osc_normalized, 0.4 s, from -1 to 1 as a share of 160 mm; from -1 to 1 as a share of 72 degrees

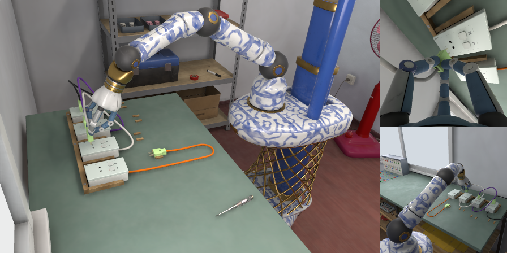R 769 68 108, 48 0 -88, -43 87 -24, 8, tips 0 -17 146, 3 2 142, -12 10 146. Base. Camera 861 966 686, -36 -76 -54, -92 40 5

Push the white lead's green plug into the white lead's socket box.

[-0.026, -0.003, -0.084, 0.013, -0.014, -0.034, 1.00, 0.000, 0.000, 0.000, 0.000, 0.000, 0.000, 0.000, 0.000, 0.000, 0.000, 0.000, 0.000]
